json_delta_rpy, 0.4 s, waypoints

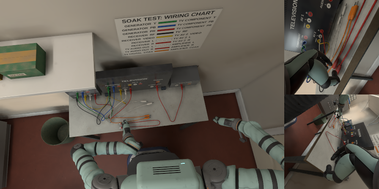R 344 -405 124, 39 -12 -91, 29 96 0, 8, tips 15 24 90, 15 54 92, 5 36 62. L 370 165 17, 22 40 -89, -98 6 -21, 8, tips 15 -24 91, 14 -55 92, 6 -36 62. Base. Camera 226 63 1218, 28 -3 -96, -11 -99 0

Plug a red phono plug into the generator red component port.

{"right": {"position": {"x": 0.1, "y": -0.1, "z": -0.1}, "thumb": {"thumb_x": -0.1, "thumb_y": -0.1, "thumb_z": 0.0}, "index": {"index_x": 0.0, "index_y": 0.0, "index_z": -0.6}, "middle": {"middle_x": 0.0, "middle_y": 0.1, "middle_z": 0.1}}, "left": {"position": {"x": -9.8, "y": 0.0, "z": -17.8}, "rotation": {"roll": -0.4, "pitch": 0.1, "yaw": 0.0}, "grip": 0.10, "thumb": {"thumb_x": -0.1, "thumb_y": -0.1, "thumb_z": 0.0}, "index": {"index_x": -0.3, "index_y": 0.0, "index_z": 0.0}, "middle": {"middle_x": 0.0, "middle_y": 0.0, "middle_z": 0.1}}, "base": {"forward": 0.0, "left": 0.2, "turn_left": 0.0}}
